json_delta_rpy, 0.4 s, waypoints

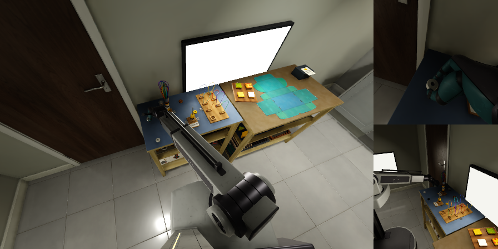R 649 394 55, -8 39 -92, 99 16 -1, 8, tips 15 25 122, 16 64 123, 7 32 77, -8 29 70, -16 30 61. Base. Camera 24 167 892, 55 -4 -84, -8 -100 0

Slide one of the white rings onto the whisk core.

{"arm": {"position": {"x": -24.1, "y": -80.5, "z": 51.0}, "rotation": {"roll": 1.8, "pitch": 1.1, "yaw": -0.1}, "grip": 0.00, "thumb": {"thumb_x": 2.1, "thumb_y": 14.2, "thumb_z": -4.0}, "index": {"index_x": 2.0, "index_y": -11.9, "index_z": -3.0}, "middle": {"middle_x": 0.0, "middle_y": -0.3, "middle_z": -5.2}, "ring": {"ring_x": 0.0, "ring_y": -1.0, "ring_z": -4.0}, "little": {"little_x": 0.0, "little_y": 1.0, "little_z": -2.5}}, "base": {"forward": 0.0, "left": -0.1, "turn_left": 0.0}}
